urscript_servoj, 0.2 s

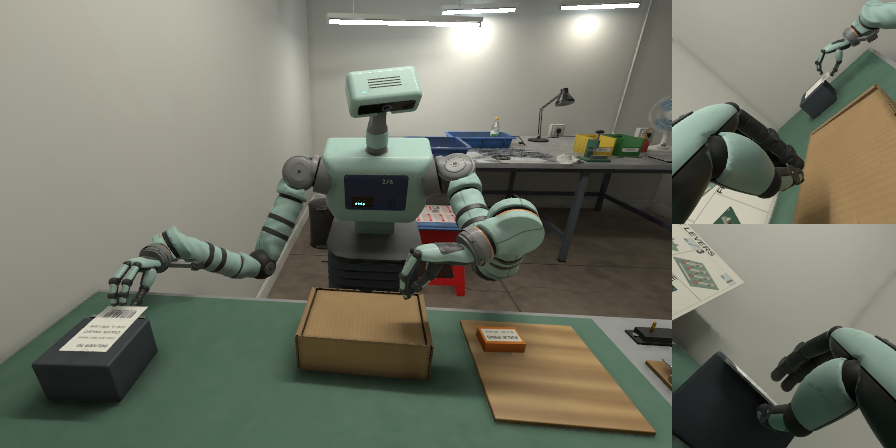R joints 44 22 43 98 69 -59 -23, 674 -450 83, 82 6 -57, 57 3 82, 24, tips 13 21 104, 18 58 105, 4 58 106. L joints 73 22 2 83 103 -100 -4, 655 55 129, 16 -47 -87, -28 82 -50, 0, tips 12 -35 104, 18 -42 105, 4 -41 105. Torso joints 101. Base. Camera 1143 -4 449, -92 -11 -38, -11 99 -1
servoj([0.7626, 0.3793, 0.7420, 1.7036, 1.2020, -1.0224, -0.4013]) # right
rq_move(180) # right
set_thumb([0.013, 0.021, 0.104]) # right
set_index([0.018, 0.058, 0.105]) # right
set_middle([0.004, 0.058, 0.106]) # right
servoj([1.2712, 0.3862, 0.0415, 1.4480, 1.8024, -1.7471, -0.0720]) # left
rq_move(255) # left
set_thumb([0.012, -0.035, 0.104]) # left
set_index([0.018, -0.042, 0.105]) # left
set_middle([0.004, -0.041, 0.105]) # left
set_torso([0.101])
set_base([0.000, 0.000, 0.0000])

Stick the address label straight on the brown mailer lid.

servoj([0.7858, 0.3772, 0.7383, 1.6701, 1.1897, -1.0099, -0.4221]) # right
set_middle([0.004, 0.058, 0.105]) # right
set_thumb([0.013, -0.038, 0.103]) # left
set_index([0.017, -0.039, 0.104]) # left
set_middle([0.004, -0.040, 0.105]) # left
set_base([0.000, 0.000, -0.0003])
